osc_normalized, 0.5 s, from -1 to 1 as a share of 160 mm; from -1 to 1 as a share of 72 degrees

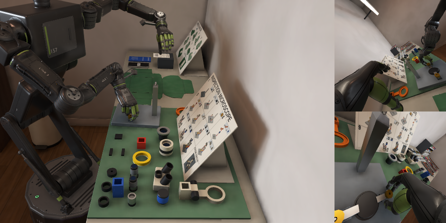R 376 100 56, 1 0 -100, 93 -36 1, 30, tips 13 25 124, 26 70 125, 3 72 125, -10 42 57, -22 41 52. L 358 430 275, 32 -38 -87, -55 67 -50, 96, tips 15 12 123, 21 -106 124, 4 -106 125, -13 -107 122, -28 -104 102. Base. Camera 998 -788 778, -37 76 -54, 88 47 6

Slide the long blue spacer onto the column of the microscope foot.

[0.029, -0.050, 0.161, 0.002, -0.002, 0.000, 0.10, 0.009, -0.025, 0.003, -0.011, 0.013, 0.000, 0.014, 0.010, 0.003, 0.001, -0.008, 0.035, 0.004, -0.007, 0.021, 0.000, 0.000, 0.000, 0.000, 0.000, 0.000, -1.00, 0.000, 0.000, 0.000, 0.000, 0.000, 0.000, 0.000, 0.000, 0.000, 0.000, 0.000, 0.000, 0.000, 0.000, 0.000, 0.000, 0.000, 0.000]
